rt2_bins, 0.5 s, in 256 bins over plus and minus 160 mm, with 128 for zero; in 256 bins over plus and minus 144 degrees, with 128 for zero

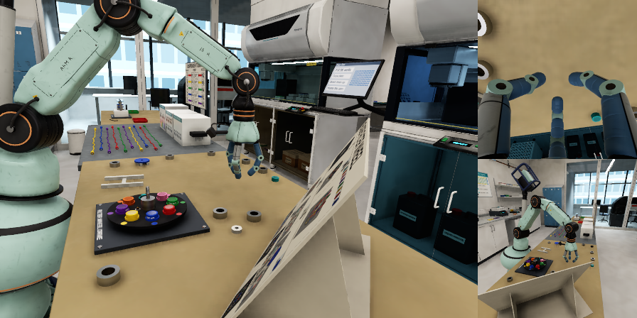R 426 -298 74, -1 0 -100, 85 52 -1, 37, tips 0 -27 146, 23 13 146, -23 13 146. Base. Camera -86 -878 328, 63 73 -27, 76 -65 4

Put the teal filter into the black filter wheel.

0 218 140 124 128 128 130 188 128 128 128 128 128 128 128 128 128 128 128 128
